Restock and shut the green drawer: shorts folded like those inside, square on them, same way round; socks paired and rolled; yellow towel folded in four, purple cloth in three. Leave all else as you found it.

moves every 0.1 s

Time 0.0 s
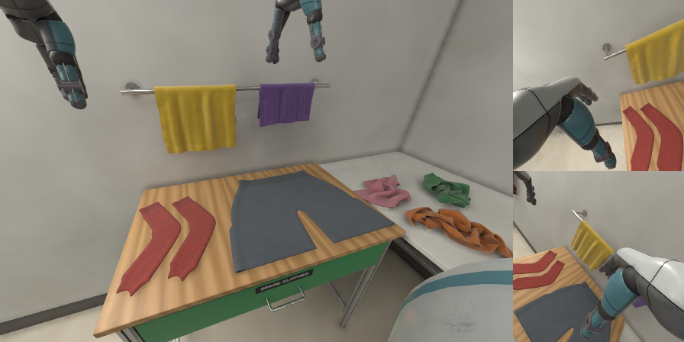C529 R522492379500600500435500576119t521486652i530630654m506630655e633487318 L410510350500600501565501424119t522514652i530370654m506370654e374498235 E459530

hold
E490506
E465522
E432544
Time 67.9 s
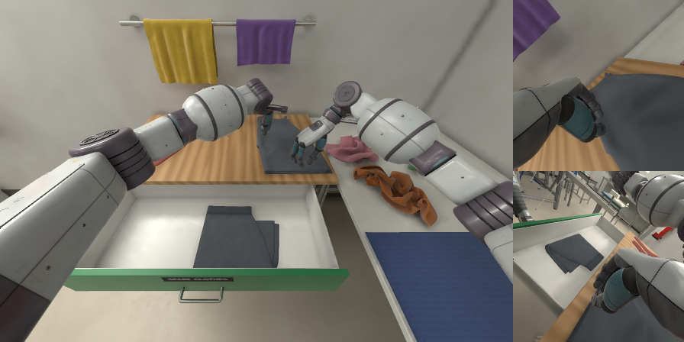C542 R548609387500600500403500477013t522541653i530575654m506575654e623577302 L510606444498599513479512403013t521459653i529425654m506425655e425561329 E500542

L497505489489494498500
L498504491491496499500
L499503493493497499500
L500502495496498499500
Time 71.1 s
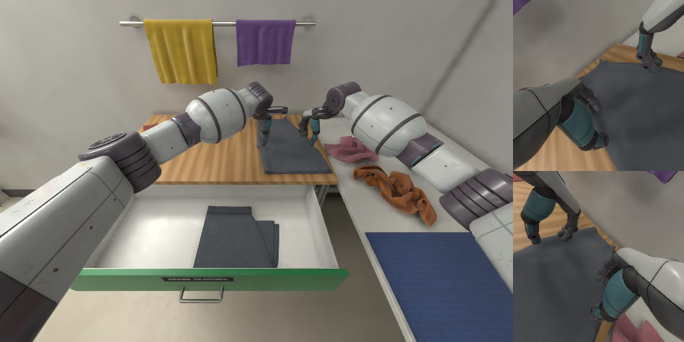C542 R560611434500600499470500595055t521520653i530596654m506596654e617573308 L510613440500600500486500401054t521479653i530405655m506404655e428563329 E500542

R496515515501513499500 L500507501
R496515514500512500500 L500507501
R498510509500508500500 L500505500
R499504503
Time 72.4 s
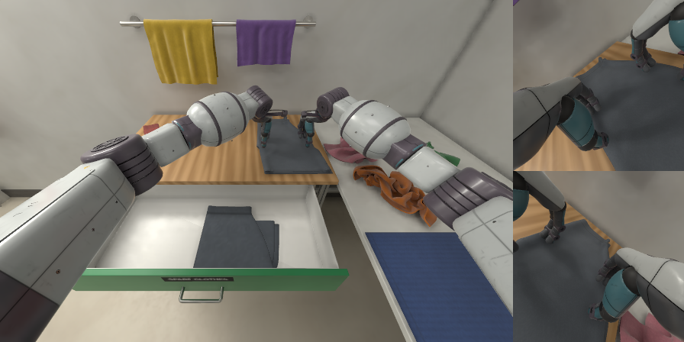C542 R559617440500600500487500599055t521520653i530596654m506596654e611575311 L510616440500600500486500401054t521479653i530405655m506404655e428565329 E500542

hold
hold
R500506499501500500500e503500499 L500506500501500500500
R499511499 L500511500
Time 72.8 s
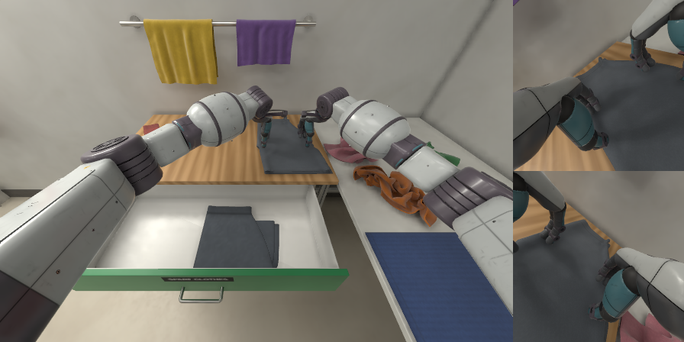C542 R559618440500600500487500599055t521520653i530596654m506596654e611575311 L510617440500600500486500401054t521479653i530405655m506404655e428565328 E500542

R500512500502500500500 L500513500501500500500e499504499
R500510500 L501510501e499502499
R500508499501500501500 L500507500
R499506499 L500505499
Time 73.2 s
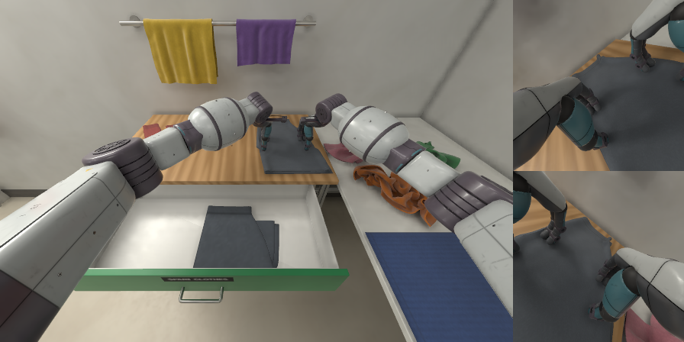C542 R558622440500600502487498599055t521520653i530596654m506596654e612577310 L510621440500600501486501401054t521479653i530405655m506404655e428567328 E500542

R500503500 L500504500
R500504500 Lt501501500
L500504500
hold
Li501500500
hold
Rt501502500i500499500m500498500 Lt501499500i500502500m500502500
Rt501504500m500499500 Lt501497500i500503500
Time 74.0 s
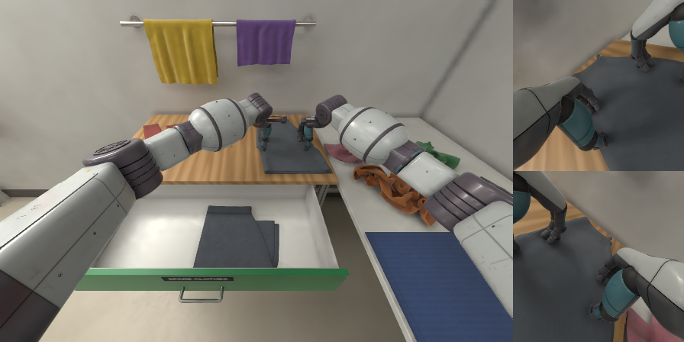C542 R558622440500600502487498599054t521521653i530596654m506596654e612577310 L510622440500600502486502401054t521479653i530404655m506404655e428567328 E500542

R500503501t501509500i500496500m500498500 Lt501491499i500506499m500503499
Rt501514498i500493499m500497499 Lt501485498i500510499m500505499
Rt501517497i500490499m500495499 Lt501483497i500511498m500506498
Rt502520496i500487498m500492499 Lt501483497i500512498m500507499
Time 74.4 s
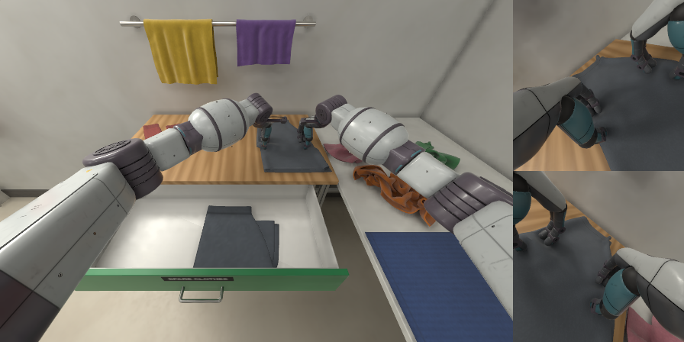C542 R558623440499600502487498599035t522534651i530587653m506592654e612577310 L510622440500600502486502401033t522465651i530413654m506410653e428567328 E500542

Rt502517496i500489498m500492499 Li500510498m500506499
Ri500491499m500493499 Li500508499m500505500
Rt500505500m500495500 Lm500504501
Rt499500501i500498500 Lt500498500i500504500
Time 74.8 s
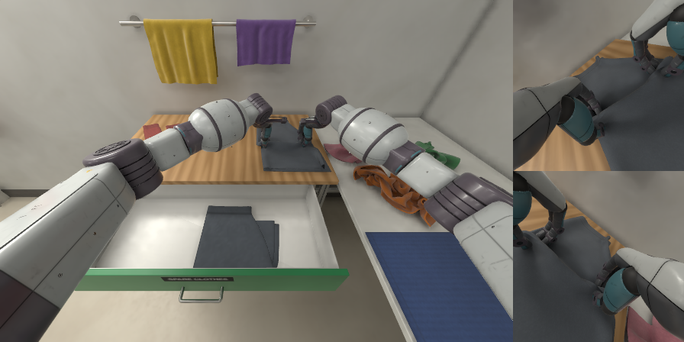C542 R558623440499600503487497599012t523548649i530578652m506584653e612578310 L510622440500600502486502401019t523457650i530420653m506417653e428567328 E500542

Ri500499500m500497500 Lt500497500i500505499m500503500
Rt499498501m500497500 Lm500503500
Rm500497500 Lt500495499i500506499m500504499
Rt500501500i500498500m500497500 Lt500493499i500507499m500504500
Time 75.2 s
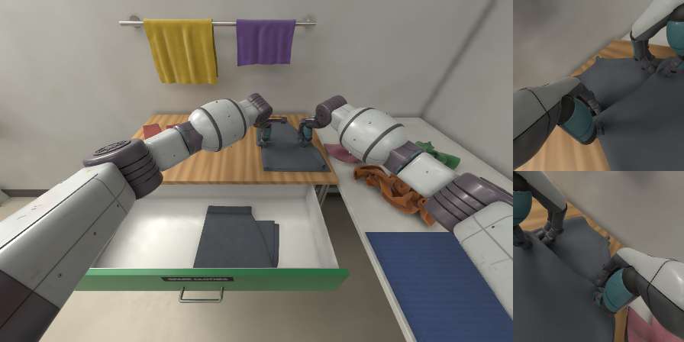C542 R558623440499600503487497599013t522546650i530577652m506581653e612578310 L510622440500600502486502401014t523456650i530422653m506420653e428567328 E500542

Rt500505499i500496499m500496499 Lt501489497i500509498m500505499
Rt501513496i500491498m500494498 Lt501484495i499513497m500506499
Rt502516495i500489497m500493498 Lt501483494i499514496m500507498
Rt502517493i500487496m500492498 Lt501484494m500507498
